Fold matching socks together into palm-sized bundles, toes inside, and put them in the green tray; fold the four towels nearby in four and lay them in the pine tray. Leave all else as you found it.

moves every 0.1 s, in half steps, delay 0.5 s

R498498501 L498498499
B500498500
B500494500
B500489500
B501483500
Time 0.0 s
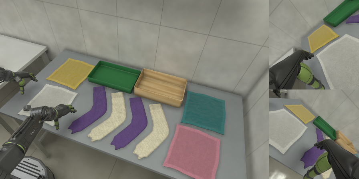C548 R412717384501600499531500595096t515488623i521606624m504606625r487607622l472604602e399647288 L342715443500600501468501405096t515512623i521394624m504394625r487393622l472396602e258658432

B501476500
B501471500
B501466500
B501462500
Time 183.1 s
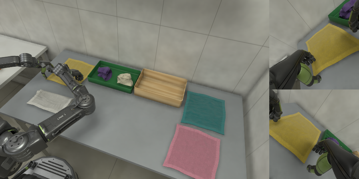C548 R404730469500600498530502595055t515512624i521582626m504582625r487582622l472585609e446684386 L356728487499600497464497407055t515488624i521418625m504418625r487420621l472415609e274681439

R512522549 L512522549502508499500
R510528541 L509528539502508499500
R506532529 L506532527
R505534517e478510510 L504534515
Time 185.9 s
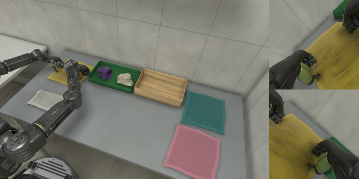C548 R409743496500600502528498596035t515518624i521568626m504568625r487567622l472570609e426692399 L361741515501600502453502412037t514482624i521429625m504430625r487432622l472432609e295690440

Ri500495500m500496501r500494500l500495500 Li500505500m500504500r500505500l500505500
Ri500495500m500496500r500494500l500495500 Li500505500m500505500r500505500l500505500
Ri500494499m500495500r500494500l500495500 Li500505500m500504500r500505500l500505500
Ri500494499m500495500r500494499l500495500 Li500505500m500504500r500505500l500505500
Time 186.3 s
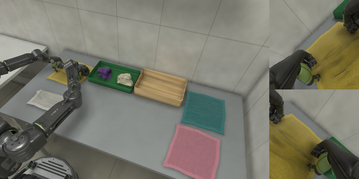C548 R409743497501600502528498596031t515517624i521562626m504563625r487560622l472563609e426692399 L361741516501600502453502412033t514482624i521434625m504434625r487438622l472438609e295690440

Ri500494499l500495500 Li500506500m500504500r500505500l500505500
Rm500496500l500495500 Li500506499m500504500r500506500
Ri500496499m500496500 Li500506499m500504500
Ri500496499m500496500 Li500506499m500504500
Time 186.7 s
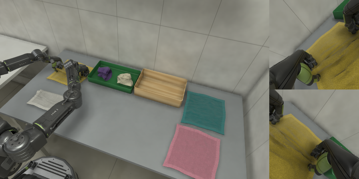C548 R409743497501600502528498596025t514517624i521557626m504558625r487552622l472557609e426691399 L361741516501600502453502412028t515482624i521439626m504440625r487444622l472445609e295690440

Rm500496500 Lm500504500
Rt501513499i499499500m500500499 Li499504499m500504500
Rt502527495i499493497m500497498 Li499503499m500504500
Rt504538489i498487494m500494497 Lt500497500i500501500m499501501
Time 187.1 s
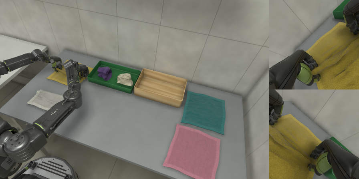C548 R409743497501600502528498596019t514517624i521551625m504552625r487547621l472551609e426692399 L362741516501600502453502412022t515482624i521446626m504445625r487450622l472450609e295690440

R501504496500500500500t504535487i498484492m501491496 Lt501481497i499504498m500501499
Rt504533487i497483492m501490496 L497504497500500500500t502468492i499511495m500504497
Rt504533487i498482491m501489496 Lt504462487i498516492m501507496
Rt503534487 Lt503469488i498516493m501508497
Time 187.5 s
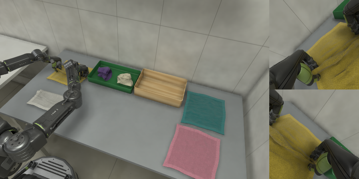C548 R408743497500600502528498596014t514518624i521547624m504548625r487547621l472549609e426692399 L361741516501600502453502412017t515482624i521451625m505450625r487453622l472451609e295690440

Rt503535486 Lt503470488
Rt504536486i498482491 Lt503469487i497518491m500509496
Rt504536485 Lt503467487
Lt503467486
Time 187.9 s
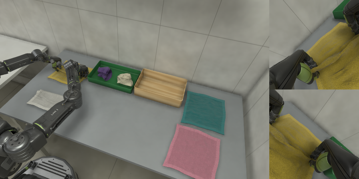C548 R408743496500600502528498596004t516529624i521547625m507548624r487547621l472549609e426692398 L361741515501600502453502412003t515471623i521453624m504453624r487453622l472451609e295690440

R503498495 L498498499
R503490495498500501500 L497490497t503467486
R503482495 L497480497499500502500
R503472495 L496474495
